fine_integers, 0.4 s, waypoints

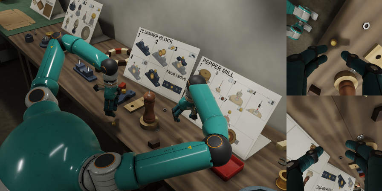R 559 -110 118, 16 32 -93, -88 47 0, 44, tips 0 -31 146, 12 30 147, -12 30 147. L 370 157 85, 1 1 -100, 85 53 1, 26, tips 0 22 146, 12 -21 146, -12 -21 147. Base. Camera -212 -753 930, 52 63 -58, 76 -65 -1
55948,-11045,11802,-14537,24123,2735,4353,0,-3071,14580,1152,3001,14687,-1152,2983,14709,36951,15700,8534,15201,27454,166,2612,0,2216,14575,1152,-2098,14650,-1151,-2113,14688,0,0,0

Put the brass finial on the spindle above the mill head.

55955,-11040,11797,-14538,24122,2737,4360,0,-3078,14576,1151,3011,14680,-1152,2992,14703,36850,15794,3230,15219,27448,149,2629,0,2238,14585,1151,-2070,14632,-1151,-2089,14694,-11,4,0
